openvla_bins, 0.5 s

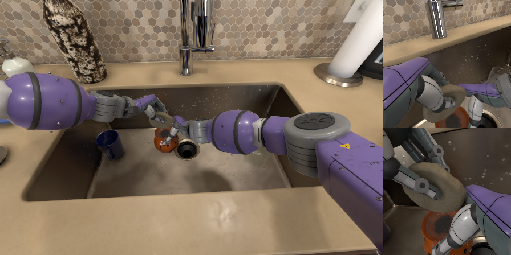R -105 26 692, -66 51 55, -3 -75 66, 71, tips 15 0 126, 21 82 126, 4 91 125, -12 94 122. L -106 -36 623, 47 55 69, -23 83 -51, 6, tips 16 -36 125, 22 -58 126, 4 -57 126, -13 -51 122. Base. Head 0 48. Camera 613, 0 -67 -74

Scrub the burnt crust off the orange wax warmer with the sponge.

128 128 128 128 128 128 149 128 128 128 128 128 128 128 128 128 128 129 128 139 161 166 111 140 122 0 128 128 128 128 128 128 128 128 128 128 128 128 128 128 128 128 128
